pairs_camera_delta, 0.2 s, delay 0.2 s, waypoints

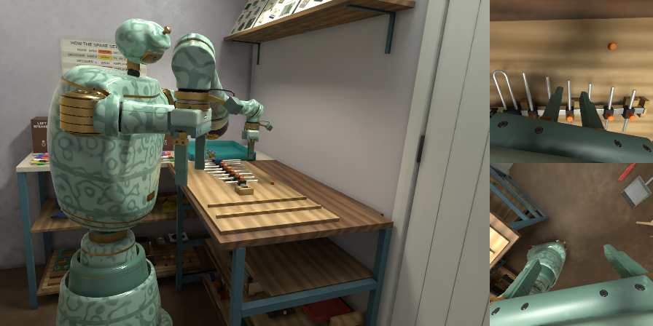R -104 15 655, -6 97 23, -14 22 -97, 110. L 24 -34 1530, -7 97 22, 13 23 -96, 30. Base. Camera 440, 6 -97 -23

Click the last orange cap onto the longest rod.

R: position x=+0 y=+1 z=+0 rotation rx=+0.1 ry=+0.0 rz=+0.1 | L: position x=+108 y=+52 z=-43 rotation rx=-0.4 ry=+0.1 rz=-0.1 | base forward=+0 left=+0 turn_left=+0.0
